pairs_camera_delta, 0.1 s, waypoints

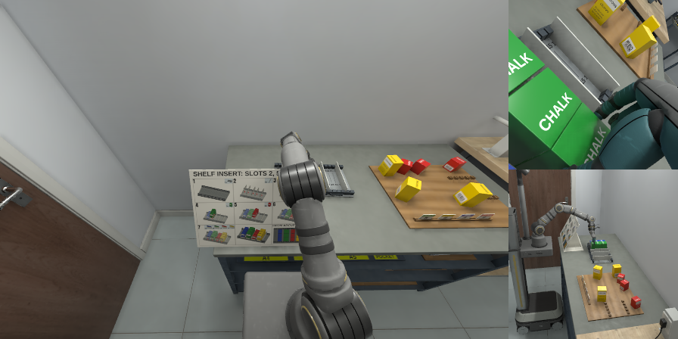R 243 23 795, 0 69 72, 100 3 -4, 36, tips 13 6 105, 13 70 105, 5 38 52. Base. Head 0 46. Camera 682, 0 -70 -72

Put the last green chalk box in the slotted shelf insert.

position x=+0 y=+1 z=+1 rotation rx=-0.3 ry=-0.4 rz=-0.3 grip=-15 thumb thumb_x=+1 thumb_y=+17 thumb_z=-1 index index_x=+1 index_y=-16 index_z=-2 middle middle_x=+0 middle_y=+0 middle_z=+0 | base forward=+0 left=+1 turn_left=+0.0 | head pan=-0.7 tilt=-0.2
